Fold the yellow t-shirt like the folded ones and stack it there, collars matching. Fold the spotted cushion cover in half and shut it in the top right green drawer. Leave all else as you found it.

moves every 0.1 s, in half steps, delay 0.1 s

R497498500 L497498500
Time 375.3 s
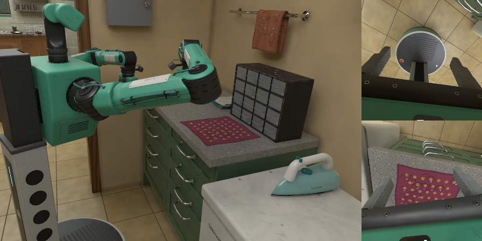C522 R512590542500600501430500572110e518549450 L436615600499600500570501428110e373573667

R497494500 L497496500
R497486500e502488504 L497486500e500490500
R496474499e500474503 L497474500e500478500
R496464499e500464503 L497464498e500466500
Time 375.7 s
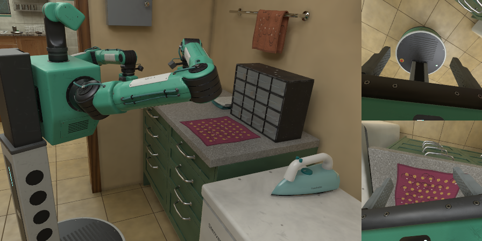C522 R512588542500600500430500572110e518548450 L436613600499600500570501428110e373572667

R497454498e502460504 L496456499e500460500
R498444499e501454506 L497446500e500454500
R497450500e501456506 L497450500e500456500
R497456500e501460506 L498456499e500460500
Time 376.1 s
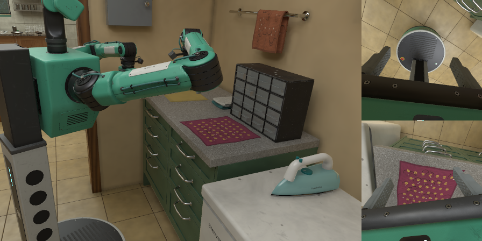C522 R512578542500600500430500572110e518539450 L436603600499600500570501428110e373563667

R497462500e502462504 L497462500e500466500
R497460500e502460504 L497462500e500464500
R496456499e502458504 L496458499e500460500
R496456499e502456504 L496456499e500458500
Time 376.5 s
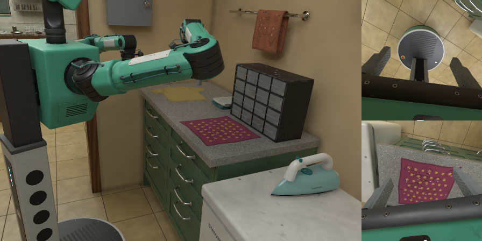C522 R512570542500600500430500572110e518531450 L436595600499600500570501428110e374554667

R496452499e502454504 L498454499e500456500
R497454500e502454504 L498454499e500456500
R497454500e502454504 L497454500e500458500
R497452500e501454506 L497452500e499456502
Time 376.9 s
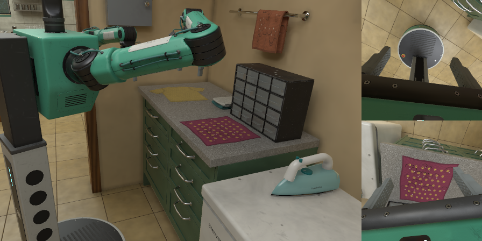C522 R512560542500600500430500572110e518521450 L436585600499600500570501428110e374545667

R496456499e500456503 L497456500e500460500
R496456499e502458504 L496458499e500460500
R497454500e502456504 L496458499e500458500
R497460500e502456504 L497460500e499460502
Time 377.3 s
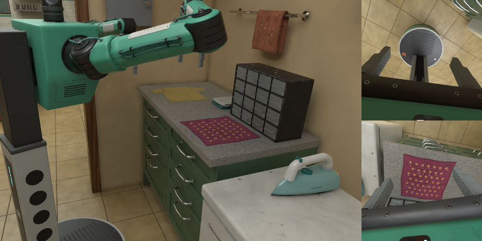C522 R512550542500600501430500572110e518511450 L436575600499600500570501428110e374535667

R496472499e500464503 L497472500e499470502
R496484499e500480503 L497484500e500484500
hold
hold
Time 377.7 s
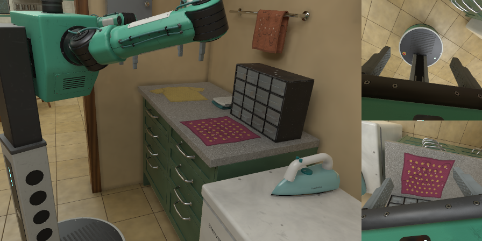C522 R512546542500600501430500572110e518504450 L436571600499600500570501428110e373528667

hold
hold
hold
B502501499
R497496500 B508503494
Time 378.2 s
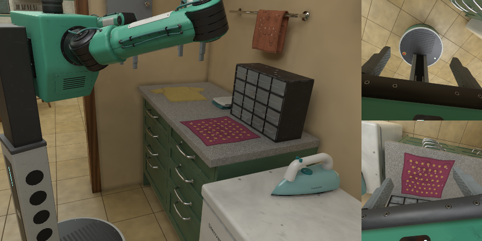C522 R512546542500600501430500572110e518504450 L436570600499600500570501428110e373528667

L497498500 B517507486
B526511478
B535515472
B543518467
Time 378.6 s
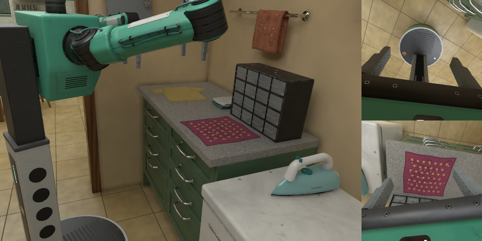C522 R515545543500600501433500574110e518504451 L442570603500600501567501426110e382528674

B548520462
B551521459
B554521457
B555521457
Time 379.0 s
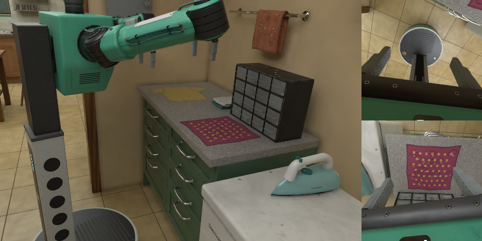C522 R527545548500600500442500581110e519504455 L461570616499600500558501419110e409528692

B554521457
B550521460
B545519464
B539516469
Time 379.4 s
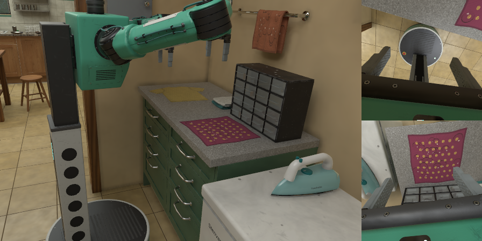C522 R541546550500600500452500588110e521504459 L484571626499600500547501412110e442528708

B531512475
B522509482
B512506490
hold
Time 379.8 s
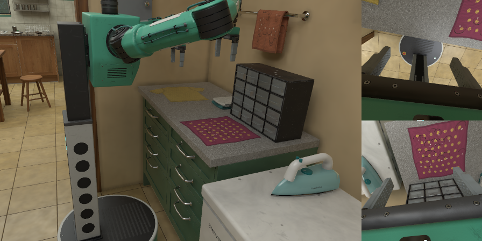C522 R549545551500600500459500591110e522504461 L498570631499600500540501408110e463528715

hold
hold
hold
hold
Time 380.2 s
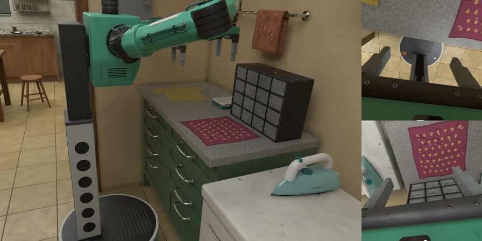C522 R549545550500600501460500592110e522504462 L498570631500600501540501408110e464528716

R500500503
hold
hold
R493498510505496494500 L505498511501500498500
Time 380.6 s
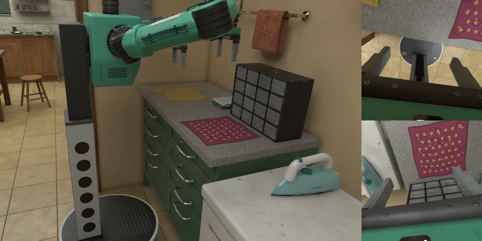C522 R550546550500600500460500592110e522504462 L499570631499600500540501408110e464528716

R490498520508492489500 L515498523501500496500
R488498531512490484500 L522500531502500494500
R487496535514488481500 L526500536502500494500
R485496538516486477500 L529500541503500492500
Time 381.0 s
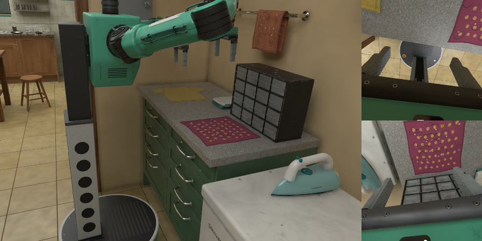C522 R548545554507600506456498590110e522505461 L502570635502600501540500408110e462529718

R483498540518484476500 L533498544503500492500
R483496544518484476500 L534498545503500492500
R481496546519484474500 L537498547504500491500
R483496547520484473500e498500499 L539500548504500491500
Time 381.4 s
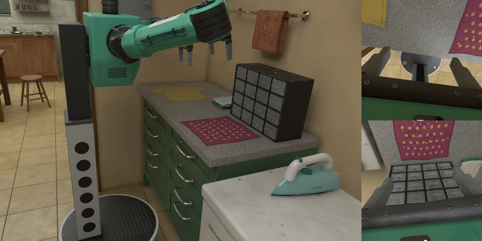C522 R546545562523595520445496584110e521506460 L510570644507600503540500408110e458529721

R481494546520482473500 L539500548504500491500
R481494543519484474500 L535498548504500491500
R482494541518484476500 L533498544503500492500
R483494540516486477500 L532498541503500492500
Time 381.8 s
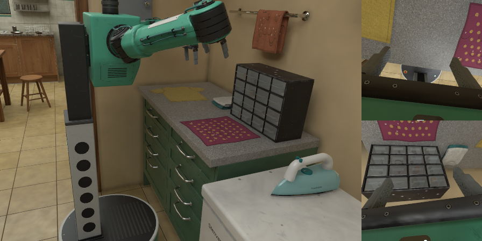C522 R542545572538585536435497576110e521506460 L519571654513599506540500408110e454530723

R484494535514488481500 L530498537503500492500
R486496529515488483500 L525498530502500494500e490498507
R488496523512490487500 L517498525502500494500e491494506
R492496511506494492500 L508496513
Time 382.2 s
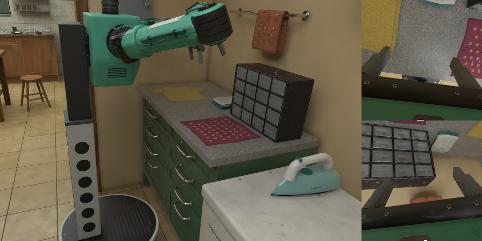C522 R539544580546574550427499568110e522508460 L526571662518598508540500408110e452530725

L502498504
hold
R497498500
L496498499
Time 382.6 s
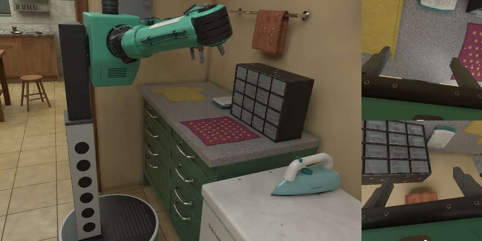C522 R539543582547571553425500566110e523508460 L527571664519598508540500408110e451529725

hold
R496498499
R494496501
hold
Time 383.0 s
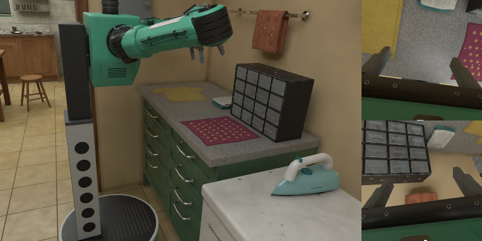C522 R539543582547571553425500566110e523508460 L527571664519598508540500408110e451529725

R496498499
hold
hold
R499504509500508503500 L500502507500506500500
R500512517501514506495 L502508514502510501496
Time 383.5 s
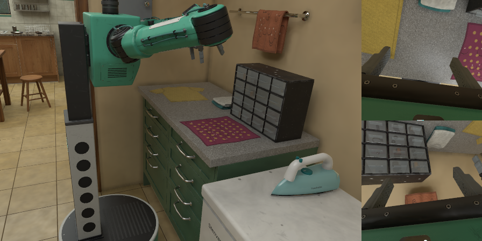C522 R538543582547571553426500567110e523508460 L527571664519598508539500408110e451529725

R500516524502516507500e523480539 L504512518502512501500
R500518524502516507497 L503512520503514500496
R498518523501518508500 L503512520504516501500
R497518525501520508497 L503512520504516501497
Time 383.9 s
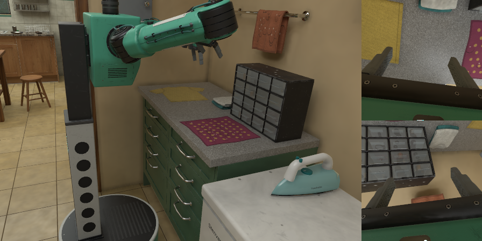C522 R539547587549573548435495575102e527504468 L528574668520598508530502405103e450531726

R499522529503522510500 L504514522504518501500
R500524530502522511496 L505516524503520502496
R499524532502524511500 L507518525503520502500
R498526533502526511496 L506518526504520501496
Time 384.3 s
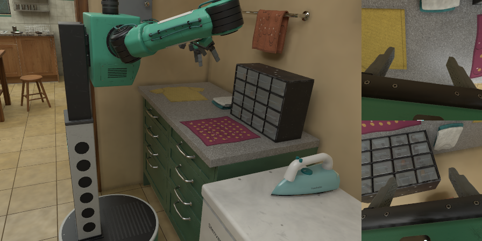C522 R539552593551576540449489585095e534502480 L530577673519598508516505401096e448532727

R498528533503526512500 L504518528504522501500
R500528534502528514496 L506518529504524501496
R499530536502528514500e521494573 L509520529504524501500
R499530539502530514495e521500573 L508520530504524501496
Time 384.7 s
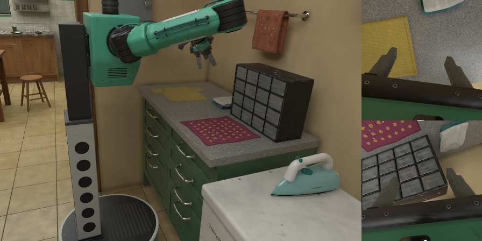C522 R540559601550581531469483594087e540501494 L532582679519598508499508400088e445534729

R499532539502530514500e520508571 L508522530506524502500
R499532539503530512495 L509522531506524502496
R499532539505532514500 L509522531506526502500
R499532539504532515496 L509522531504526501495
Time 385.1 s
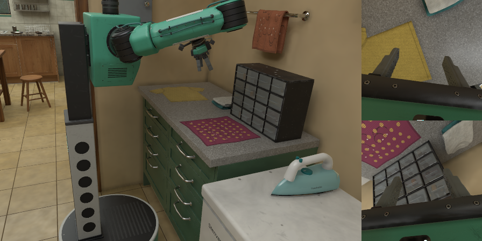C522 R540566610548585521493479598077e544501510 L534587686519598508480512403080e443536730

R498534540504532515500 L508522530504526501500
R498534540504532515495 L508522533506526502496
R498534540504532515500 L508522533506526502500e500500500
R498534540504532515495 L509522531506526502495
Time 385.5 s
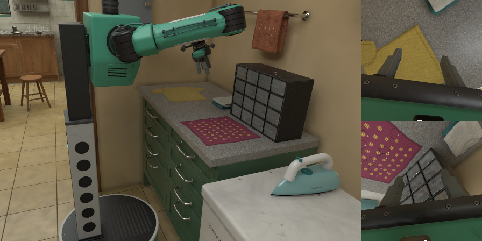C522 R540574619541590512520478595068e546506524 L537592694519598507461515409071e442538730

R498532540502532514500 L510520530506526502500
R498532540502532514495 L509522531506526502496
R498532540504532515500 L508522530504526501500
R498532540504530515496 L508522530504526501496
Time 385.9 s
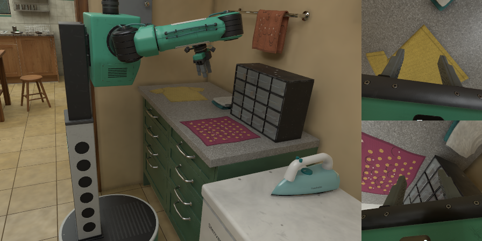C522 R540582629533594505545480587058e547512536 L539598701519598507443517420062e441539731

R497532538504530515500 L509520529506526502500
R497530538503530512496 L509520529506524502496
R499528536503528512500 L508518526504524501500
R499528536503528512496 L508518526504522501496
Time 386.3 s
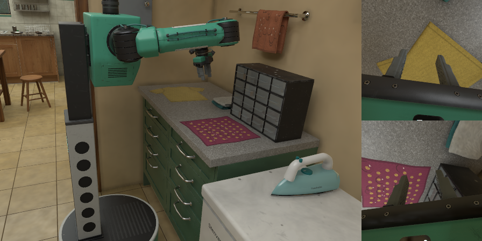C522 R540589638523597500566484574050e547519546 L541603708519598507429519432054e441541731

R497526535503528512500 L508518526506522502500
R496526532503526512497 L508518523506522502497
R498524530503524512500 L506516522504520501500
R498522530503522510497 L506514522504518501500
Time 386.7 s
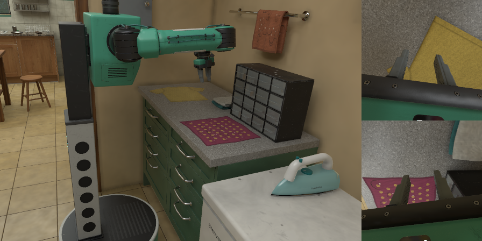C522 R540595646513599498581490558043e545525554 L543607714519598507418520446047e442542730

R497520528503522510500 L506512519504518501500
R496520526503520510497 L504512518504516501495
R498518523504518508500 L504512518503516500500
R497518520502518507500 L505510516503514500500
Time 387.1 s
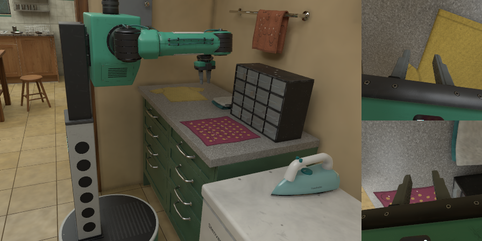C522 R539600653505600499590496544037e543531560 L545611719519598507411520458042e442544730

R499514519502516507500 L503510512504512501500e512502494
R498512516502514507500 L502508511504512501500e511496495
R499506509e493506517 L501502506e508502496
R499500502500502500497 L500498500500502500497e508506496
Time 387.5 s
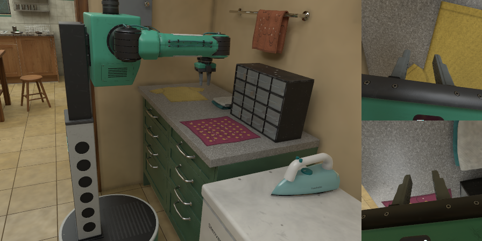C522 R539604657500600500594500534037e542535564 L546613723519598507408521467042e443544729

R498496499500500500497 L500498497500500500497
L498498496
hold
hold
hold
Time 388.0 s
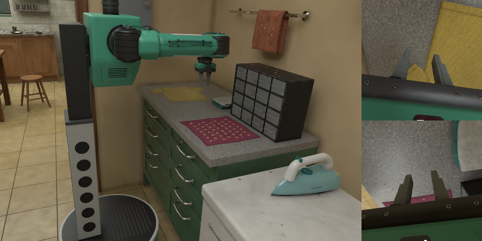C522 R539603658500600499594501534034e541535565 L546613723519598507408521467039e443544729

hold
hold
R500498493 L498494496
L496494495
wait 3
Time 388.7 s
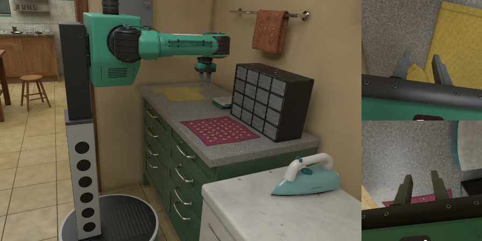C522 R540603657500600499594501534034e542535565 L546613722519598507408521467039e443544729

L500498497e506514495
Le503540492
Le501562488
Le501568486
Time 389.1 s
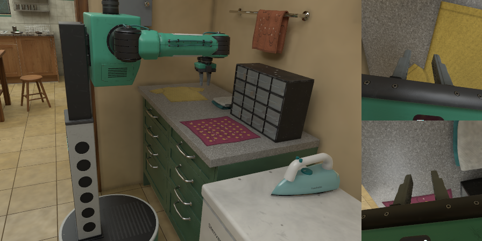C522 R540603657500600499594501534034e542534565 L546613722519598507408521467039e442548729

Le503564482
Le506566478
Le507568473
L498498499e510566470
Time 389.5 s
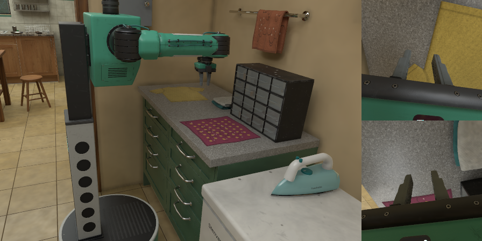C522 R540603657500600499594501534034e542534565 L546613722519598507408520467039e442562726

Le513564465
Le517564460
L498498496e519560457
Le521558454
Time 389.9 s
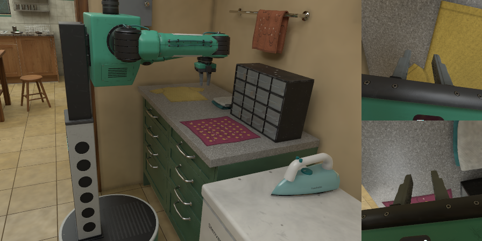C522 R540603657500600499594501534034e542534565 L546613722519598507408520467039e443576719

Le525554449
Le527552446
L498498499e530546442
Le532542439
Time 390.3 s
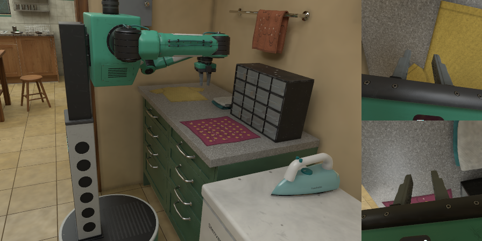C522 R540604657500600499594501534034e542534565 L546613722520598506408521467039e447588709

Le536536437
Le537532435
Le538526434
L500498497e539518437
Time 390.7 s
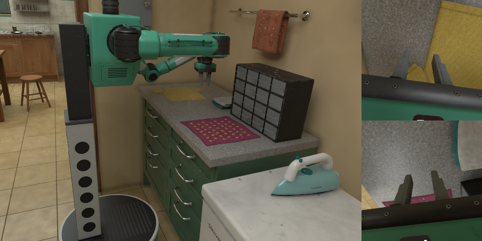C522 R540604657500600499594501534034e542534565 L546613722520598506408521467039e453597695

L500498497e529508457
hold
hold
hold
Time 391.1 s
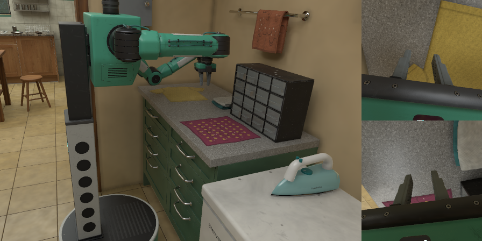C522 R540603657500600499594501534034e542534565 L546613722519598507408520467039e458600686

B500505500
B501516500
B503532500
B504545500
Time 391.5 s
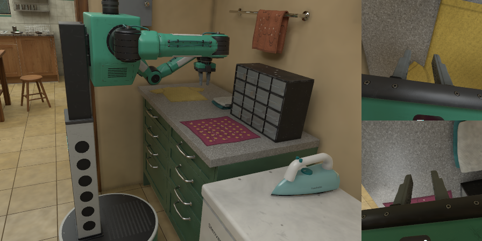C522 R539603660499600500594501534034e541534567 L545612725519598508408521467039e457600689

B504552499
B505555500
B505551500
B503541500
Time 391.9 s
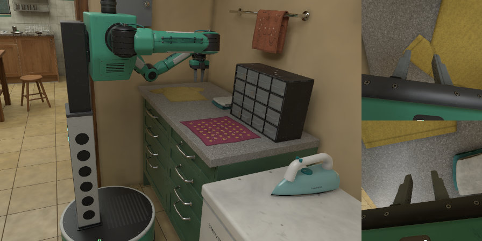C522 R531604684500600499594501534034e534535588 L537613749520598507408521467039e450600709

B502528500
B501513500
L500494490
hold
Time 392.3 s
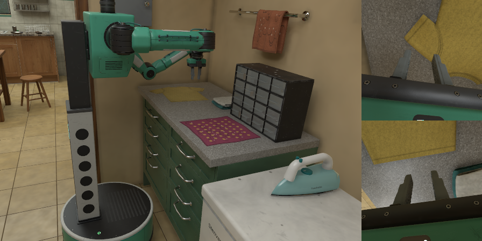C522 R528603693500600499594500534034e530534599 L534613758520598507408521467039e446600722

hold
hold
hold
hold
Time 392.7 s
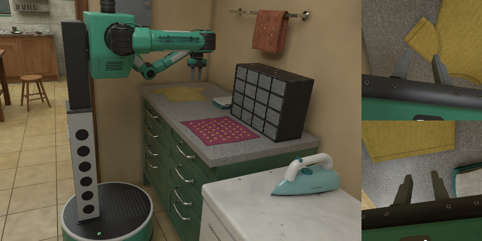C522 R528603692500600499594501534034e530534600 L534613757519598507408521467039e446600721

hold
hold
hold
R508514503 L503508500499500504500
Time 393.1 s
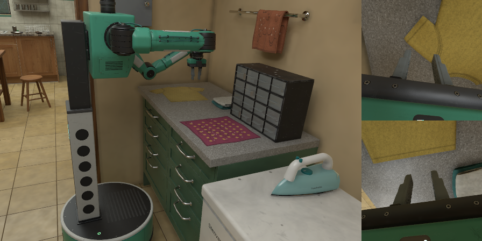C522 R528603692500600499594501534034e530534600 L534613757519598507408521467039e446600722

R519530511 L507518500498500506500
R530542517 L513524502497500508500
R534550518 L516528502496500509500
R537556520 L517532500496500512500
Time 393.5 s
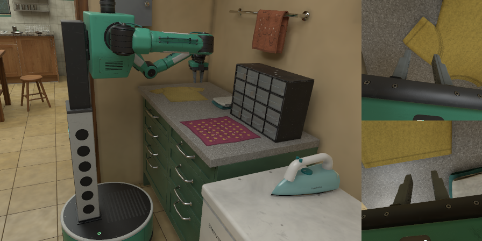C522 R533611695499600499594501534034e528538603 L536618758514599505407515467039e448599722

R537556520 L517534500496500512500
R537554520 L517532500496500512500
R536552519 L514530501496500512500
R530544517 L513526499496500509500
